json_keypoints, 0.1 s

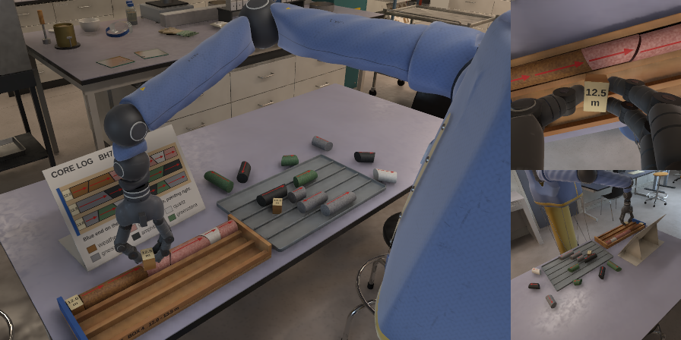R 749 53 117, 0 -1 -100, -62 -79 0, 23, tips 0 -24 175, 15 23 178, -15 22 178. Base. Camera 102 650 857, 42 -75 -51, -87 -49 0
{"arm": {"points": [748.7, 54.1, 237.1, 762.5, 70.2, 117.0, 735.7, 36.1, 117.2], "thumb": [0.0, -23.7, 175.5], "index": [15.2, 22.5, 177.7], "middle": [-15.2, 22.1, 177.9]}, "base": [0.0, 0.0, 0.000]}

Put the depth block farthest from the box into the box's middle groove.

{"arm": {"points": [760.3, 108.4, 236.8, 769.1, 120.5, 116.8, 753.9, 95.8, 116.7], "thumb": [0.0, 4.0, 162.8], "index": [15.2, 1.3, 169.3], "middle": [-15.2, -0.4, 169.4]}}
